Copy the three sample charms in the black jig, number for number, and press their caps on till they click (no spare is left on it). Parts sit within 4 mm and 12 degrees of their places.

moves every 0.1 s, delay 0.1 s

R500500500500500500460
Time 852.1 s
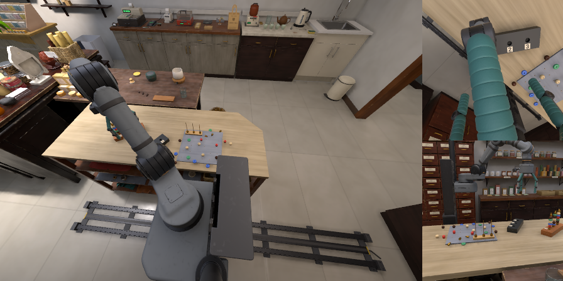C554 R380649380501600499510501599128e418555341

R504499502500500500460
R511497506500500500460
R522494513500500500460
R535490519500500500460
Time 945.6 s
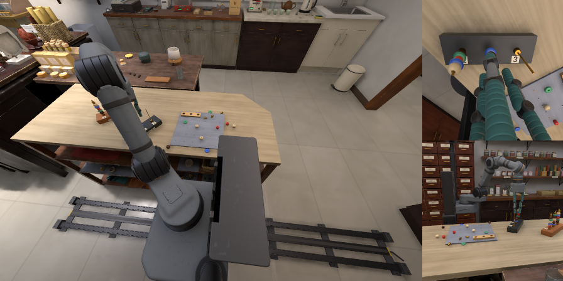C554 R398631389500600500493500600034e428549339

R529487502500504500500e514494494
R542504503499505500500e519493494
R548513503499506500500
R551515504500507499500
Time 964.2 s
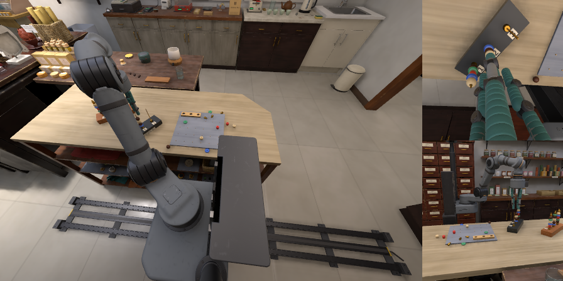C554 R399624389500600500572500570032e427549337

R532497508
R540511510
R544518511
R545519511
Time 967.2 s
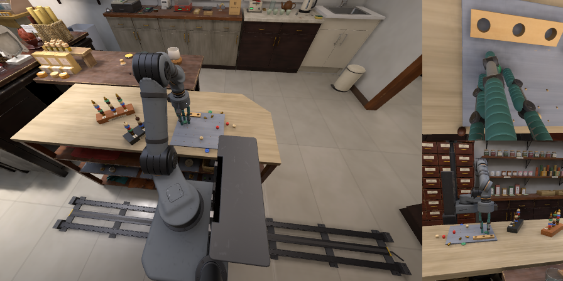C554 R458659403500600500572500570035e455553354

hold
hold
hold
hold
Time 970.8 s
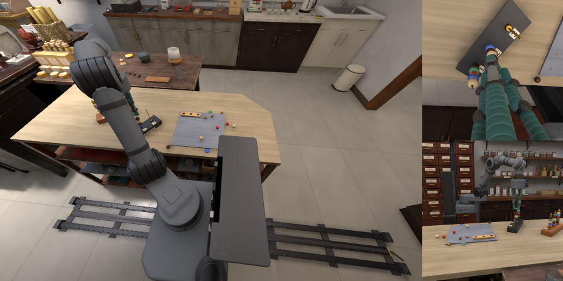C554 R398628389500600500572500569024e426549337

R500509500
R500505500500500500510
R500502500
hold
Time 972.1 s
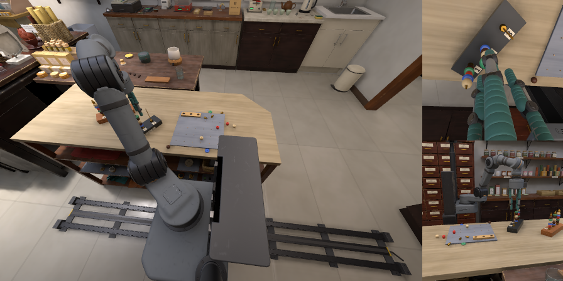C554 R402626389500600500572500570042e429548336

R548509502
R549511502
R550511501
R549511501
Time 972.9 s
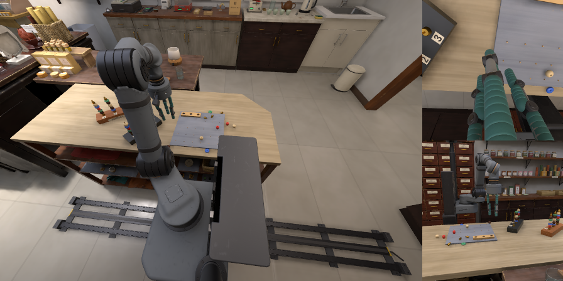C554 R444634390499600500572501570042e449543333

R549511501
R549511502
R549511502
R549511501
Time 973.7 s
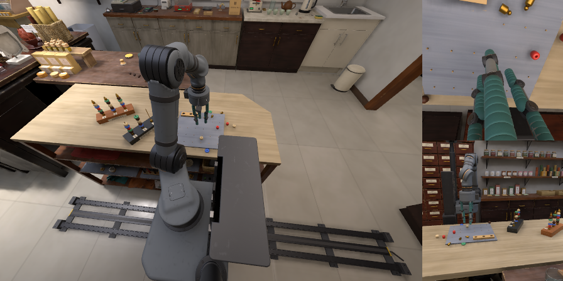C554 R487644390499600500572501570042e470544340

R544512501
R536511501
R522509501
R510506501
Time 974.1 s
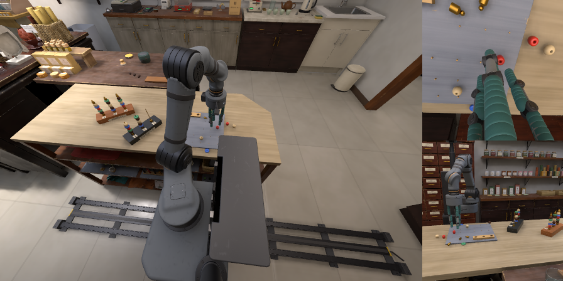C554 R506649391499600500572501570042e482547345

R503503500
hold
hold
hold
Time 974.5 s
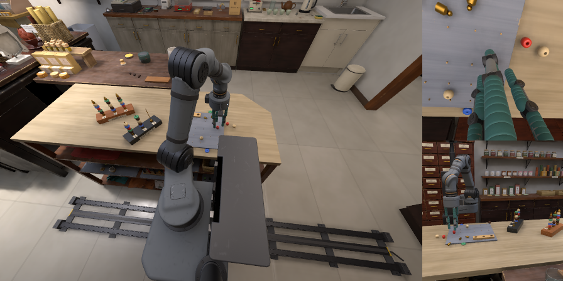C554 R509651391500600500572500570042e484548346

R500503500500500500486
R500507500
R500511500
R499514499
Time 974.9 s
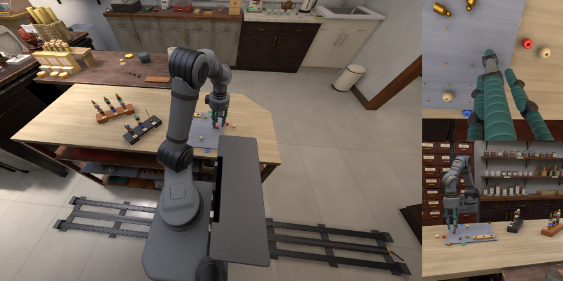C554 R509653391500600500572500570042e484548347

R499513499
R499511500
R500507500
R500504500
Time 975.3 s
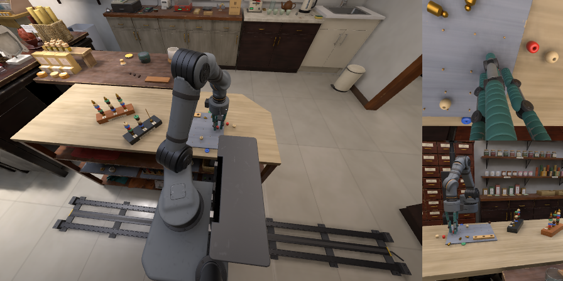C554 R508658391499600500572500570028e485550349

hold
hold
R500500500500500499480
hold
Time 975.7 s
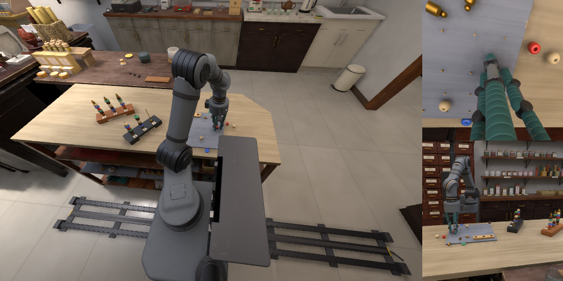C554 R509659391500600500572500570028e485550349

hold
hold
hold
hold
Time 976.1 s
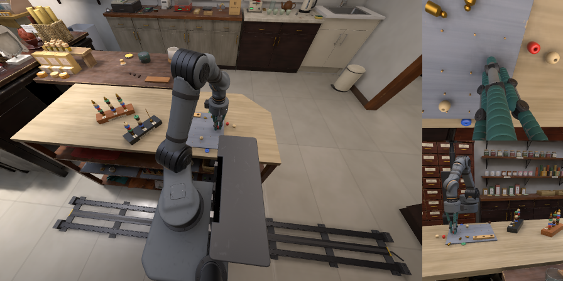C554 R508659391500600500572500570017e485550349

R500499500
R500495500
R499490500
R492482501
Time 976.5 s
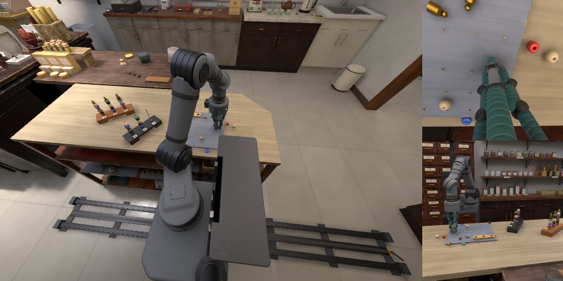C554 R508658391500600500572500570016e484550349

R481477502
R467478503
R457481504
R452483505
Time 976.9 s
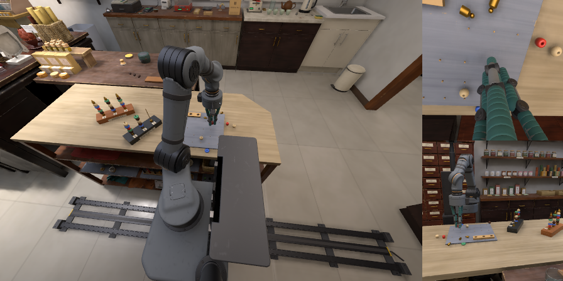C554 R498648392501600500572499570016e478546345

R451484505
R450484505500500501500
R450484505
R450484505
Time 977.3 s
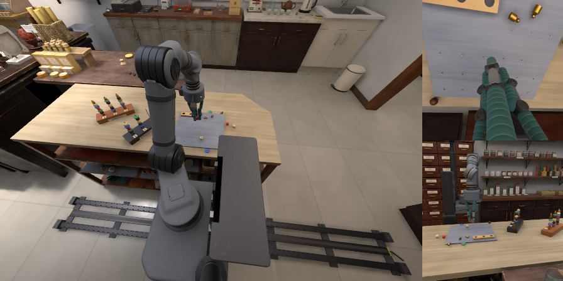C554 R476641394501600500572499570016e466544341

R450485504
R450485504
R451484505
R450484505500500501500
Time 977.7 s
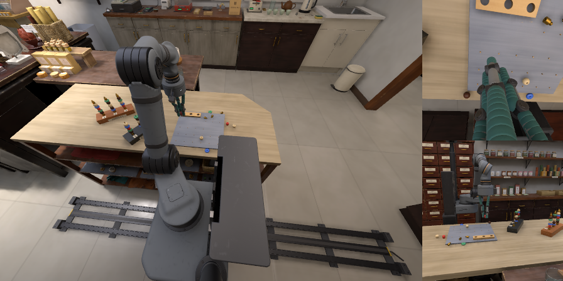C554 R454634396501600500572499570016e455544339

R450485505
R450485505
R451484504
R451484504
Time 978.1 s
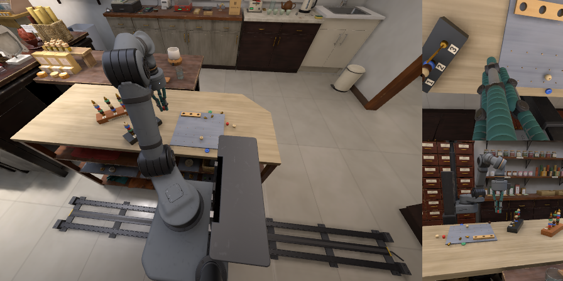C554 R433627398501600500572499569016e445546341

R452485505500500501500
R456489505
R464494504
R478498502
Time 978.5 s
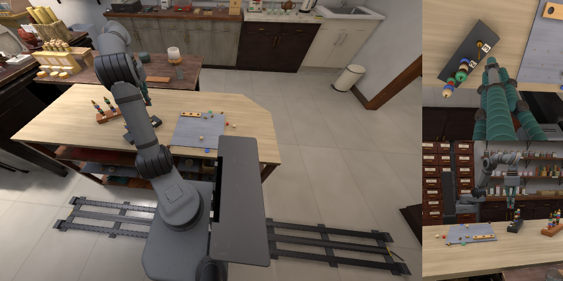C554 R413621400501600500572500569016e435551345

R490501501
hold
hold
hold
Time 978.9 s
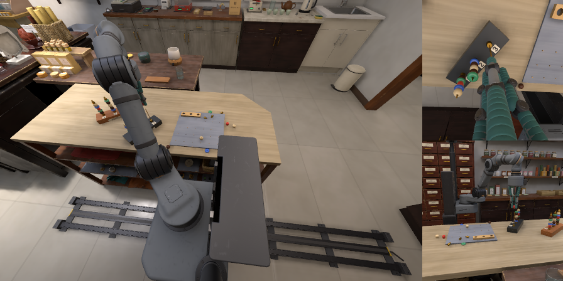C554 R408621401500600500572500569016e432553347

R500504500
R500508501
R500513501
R500517501
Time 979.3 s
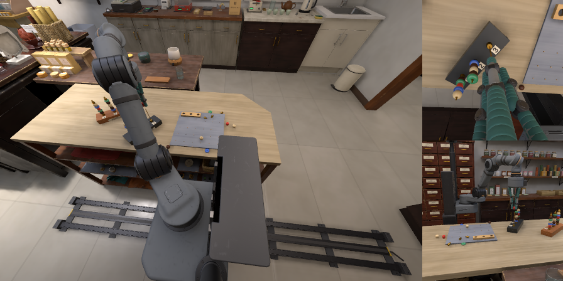C554 R408623401500600500572500569016e432553347

R500521501
R500525500
R500532500
R500537500
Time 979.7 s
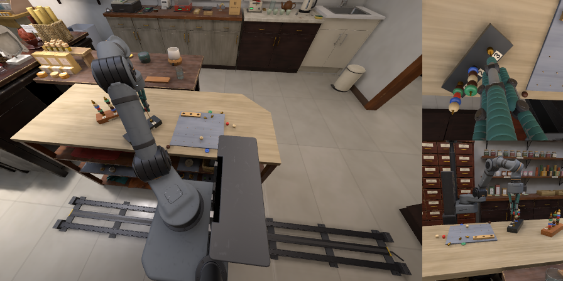C554 R408634401500600500572500569016e431553347

R500535500
R500529500
R500518500
R500510500500500500510
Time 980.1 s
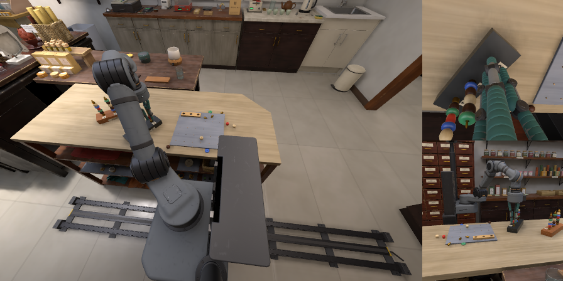C554 R408648401500600500572500569016e429556349

hold
hold
hold
R500500500
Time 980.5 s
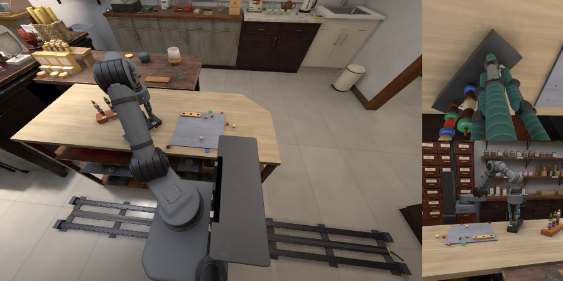C554 R408650401500600500572500569027e429556349

hold
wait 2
R500493500
R500483500
R500470500
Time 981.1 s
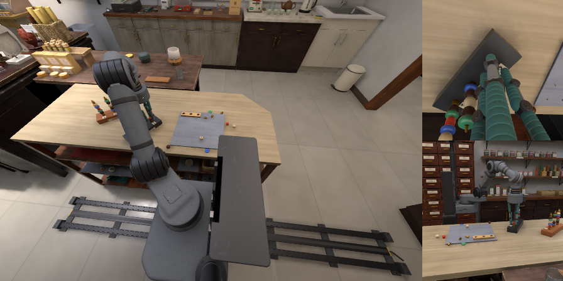C554 R408648401500600500572500569026e429556349

R500459500
R501452499500501500500
R504452497500504500516
R510462494500511500500
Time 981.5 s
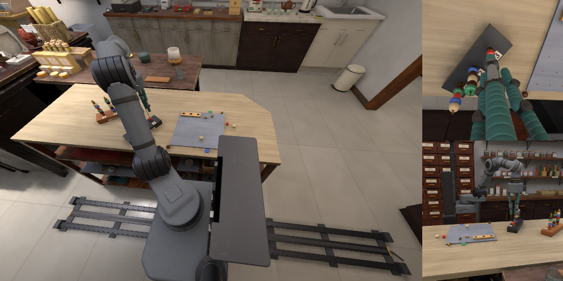C554 R409629401500600500573500568027e431553346

R517475490499519500500
R524490486499528500500
R528503483499533500500
R530509481499536500500
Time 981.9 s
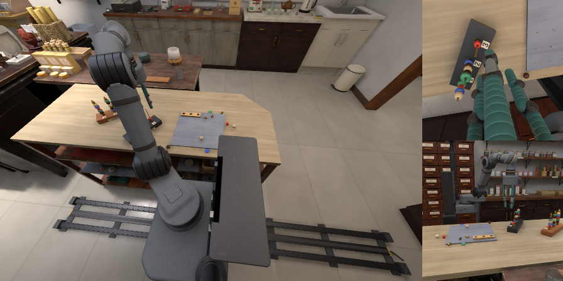C554 R417621396500600500591500540043e435548341

R530510481500536500500
R531510481500536500500
R531509481499536500500
R531509481499536499500
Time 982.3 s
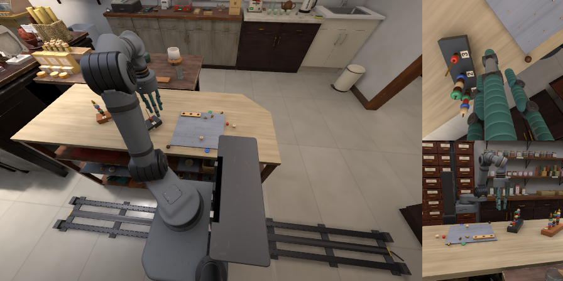C554 R430625387499600501599501486042e440544330

R531510482499536499500
R531510481499536500500
R531510481500536500500
R531511482500536499500
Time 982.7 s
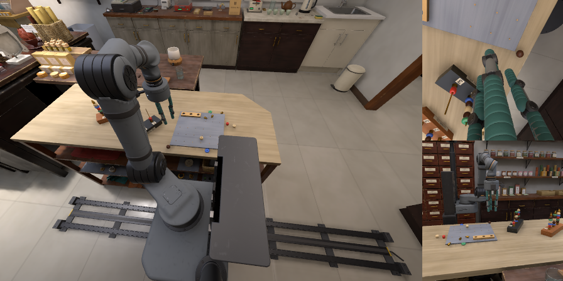C554 R444629379499600500577501436042e444541322

R530512481499536499500
R531513481499536499500
R531513482499536500500
R531513482500536500500
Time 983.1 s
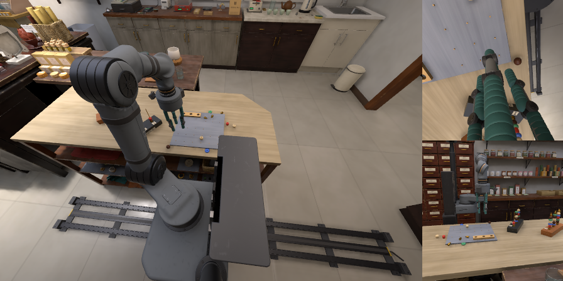C554 R457635371499600500531500405042e446540317

R532514482500535499500
R531515481499535499500
R531514481499536499500
R531514482500536499500
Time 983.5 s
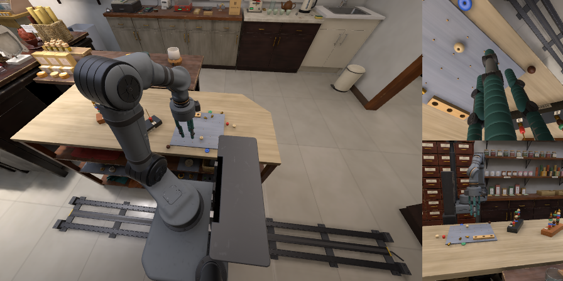C554 R471641362499600500477500403042e449540315

R531514481500536499500
R531514481499536500500
R530514482499535500500
R527515483500531499500
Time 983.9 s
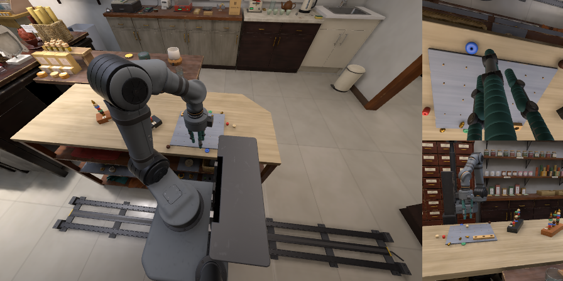C554 R484648354499600500428499430042e454540316

R523514485500526499500
R515511491499517499500
R508508496499508499500
R502504499500503499500
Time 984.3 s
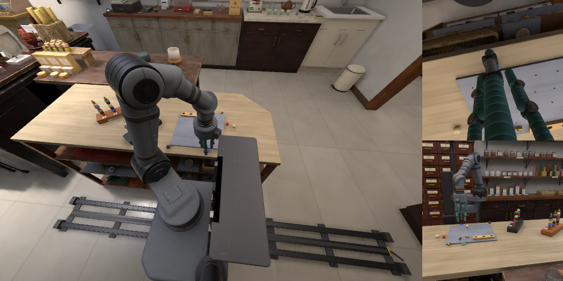C554 R493653349499600500409499458042e460541318

hold
hold
hold
R500503500
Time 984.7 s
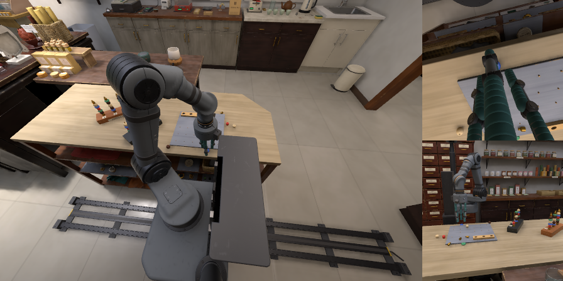C554 R493654349500600500409500459043e460541318

R499506499
R499510499
R499512500
R499512500
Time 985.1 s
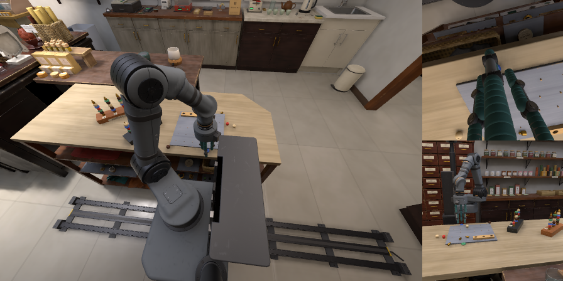C554 R493657349500600500409500459043e461542320

R500511500
R500507500500500500500
R500503500
R500501500
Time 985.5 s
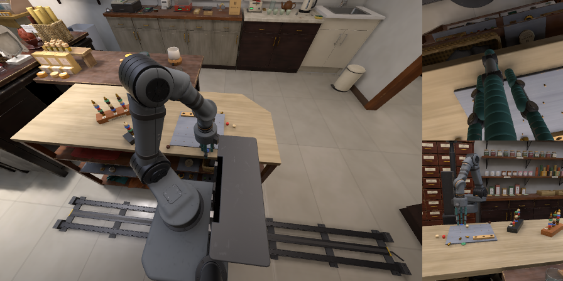C554 R492661348500600500409500459042e464543322

hold
hold
R500500500500500500478
hold
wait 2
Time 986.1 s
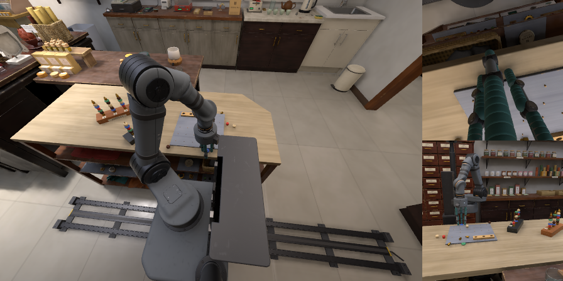C554 R493661348500600500409500459038e464543322

hold
hold
hold
hold
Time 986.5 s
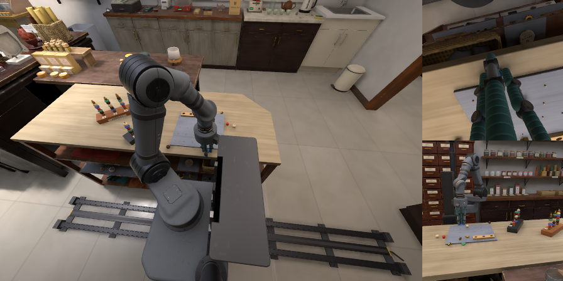C554 R493661348500600500409500459029e464543322

R500499500
R500495500
R499490501
R493482505500498500500
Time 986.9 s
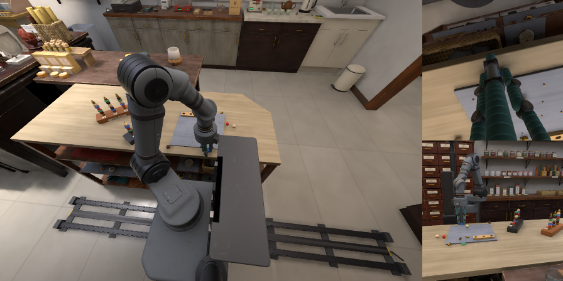C554 R492660348500600500409500459029e463543321

R485476509500495500500
R474476515500492500500
R465478521500490500500
R460480524500488501500
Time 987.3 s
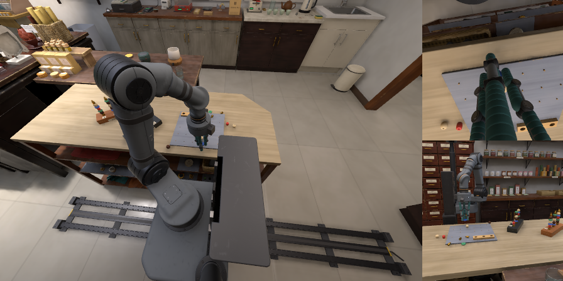C554 R484650354501600500413501451029e456540317

R458480525500487501500
R458481525500487501500
R458481525500488501500
R458481525500488501500
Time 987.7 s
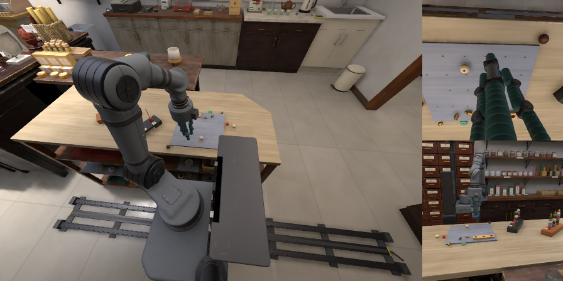C554 R466641364501600499424501435029e448540315

R458481525501488501500
R458482525501487502500
R459481525500487502500
R459481525500488501500
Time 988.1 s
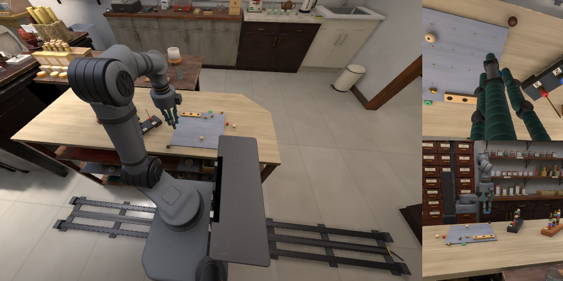C554 R448632375501600500437500422029e443541319

R459482525501488501500
R458482525501487501500
R459481525500487501500
R460481526500488501500
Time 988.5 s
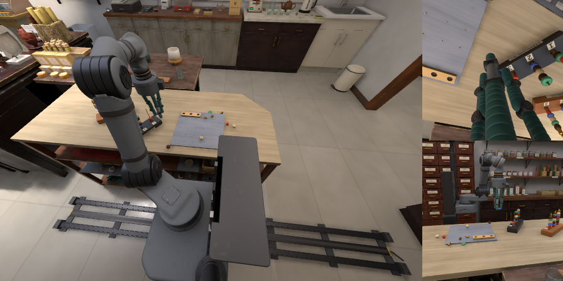C554 R430624386501600500453500412029e438544327

R460482525500488501500
R465486522501489501500
R471492518501491501500
R482497512500494501500
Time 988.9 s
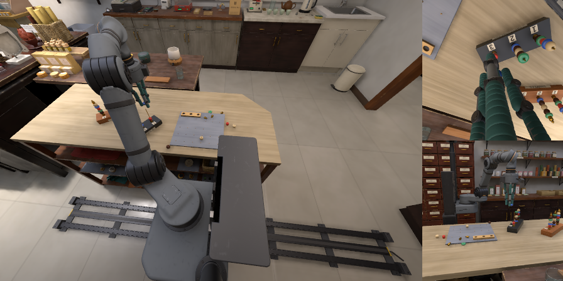C554 R414617396501600500469500405029e432550339

R492501507500497501500
hold
hold
hold
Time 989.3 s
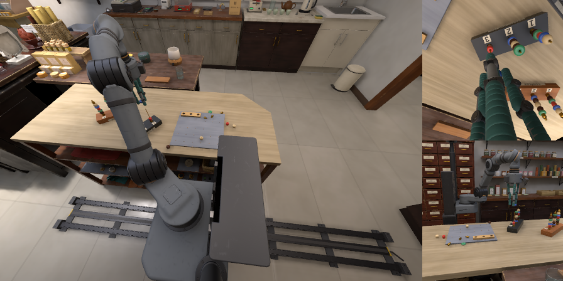C554 R410617399500600500473500404029e430553344

hold
R500504500
R500509500501500501500
R500517500502500501500
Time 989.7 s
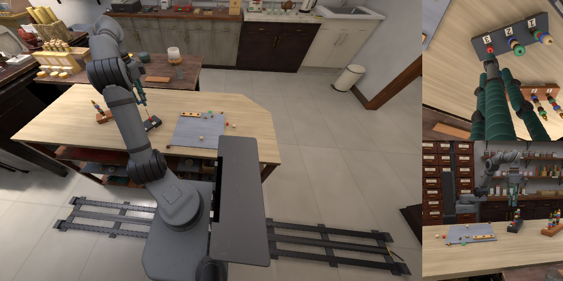C554 R410618398500600500473500404029e430553344

R500522500503500501500
R500522501
R500521501
R500526500501500500500
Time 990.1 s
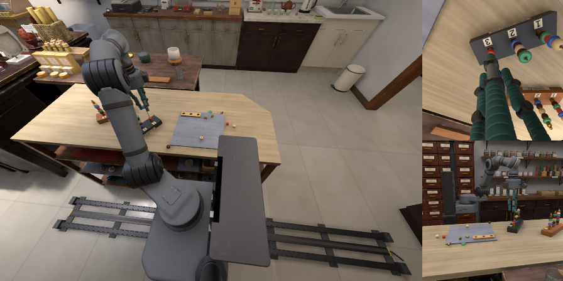C554 R410627399499600503473502404029e429552341

R500531500
R500532500
R500530500
R500521500
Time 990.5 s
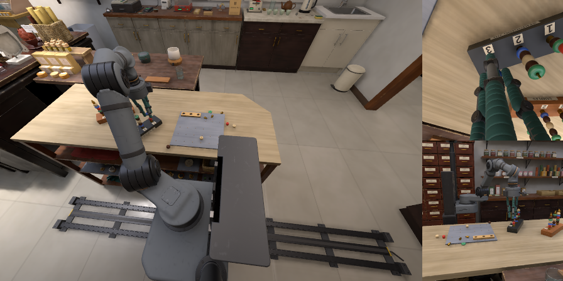C554 R410641399499600503473502404029e428554341

R500511500500500500510
hold
hold
R500500500
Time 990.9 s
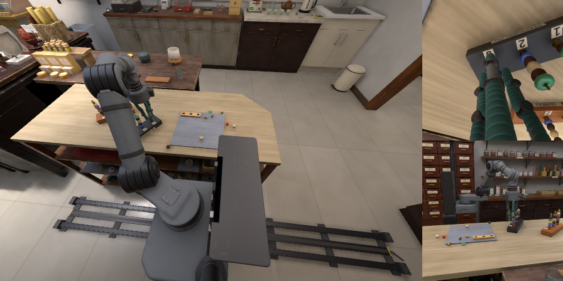C554 R410645399499600503473503404029e427555342

hold
hold
hold
hold
R500493500
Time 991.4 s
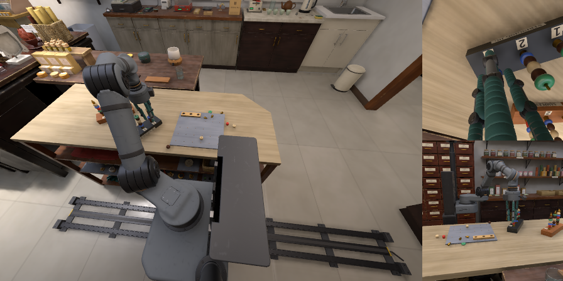C554 R410645399499600503473503404039e427555342

R500484500
R501470500
R502461499500500500503
R509465496
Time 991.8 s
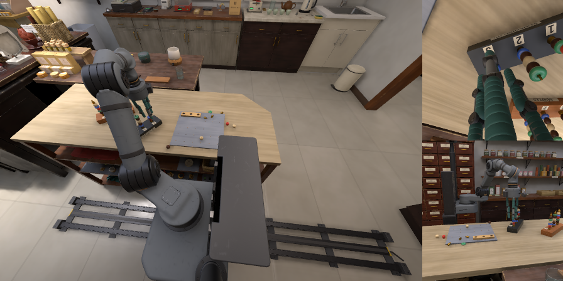C554 R410638399499600503473503404039e428554340

R518475493
R531491489
R541506486
R545513484
